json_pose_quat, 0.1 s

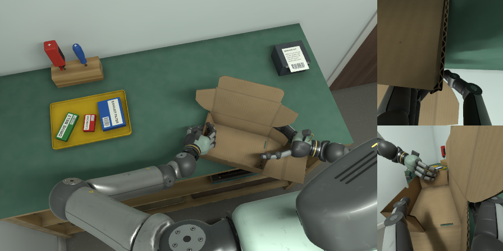R 422 -133 898, 48 87 -10, 87 -49 -8, 125, tips 0 -73 145, 23 72 147, 0 70 147, -23 70 147. L 508 79 890, 67 -48 -57, 56 83 -3, 8, tips 0 14 144, 23 -19 145, 0 -12 146, -23 -5 145. Base. Camera 48 245 2004, 40 -9 -91, -22 -98 0
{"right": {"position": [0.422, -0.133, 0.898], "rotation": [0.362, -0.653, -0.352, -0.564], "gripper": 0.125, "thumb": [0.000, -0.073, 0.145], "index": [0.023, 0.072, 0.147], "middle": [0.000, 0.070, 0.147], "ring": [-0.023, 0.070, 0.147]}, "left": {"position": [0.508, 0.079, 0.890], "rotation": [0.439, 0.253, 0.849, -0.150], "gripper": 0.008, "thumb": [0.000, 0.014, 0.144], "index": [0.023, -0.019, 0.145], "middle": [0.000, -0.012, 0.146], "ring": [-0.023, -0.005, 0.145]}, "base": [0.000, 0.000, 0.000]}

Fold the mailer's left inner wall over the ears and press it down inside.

{"right": {"position": [0.419, -0.132, 0.894], "rotation": [0.356, -0.652, -0.355, -0.568], "gripper": 0.110, "thumb": [0.000, -0.063, 0.145], "index": [0.023, 0.073, 0.147], "middle": [0.000, 0.065, 0.147], "ring": [-0.023, 0.071, 0.147]}, "left": {"position": [0.507, 0.080, 0.886], "rotation": [0.437, 0.253, 0.850, -0.148], "gripper": 0.000, "thumb": [0.000, 0.004, 0.140], "index": [0.023, -0.016, 0.145], "middle": [0.000, -0.004, 0.144], "ring": [-0.023, -0.003, 0.144]}}
